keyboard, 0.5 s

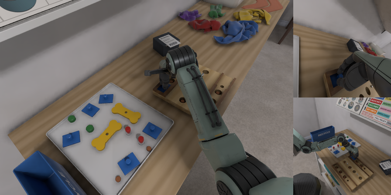R 68 516 494, 0 100 1, -3 -1 100, 9, tips 19 42 149, 31 70 150, 8 69 150, -14 51 68. Base. Camera 573, -2 78 63, 100 3 0

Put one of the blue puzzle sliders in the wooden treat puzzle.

> a1 r1 s1 x9 thumb 0 -4 2 index 0 2 0
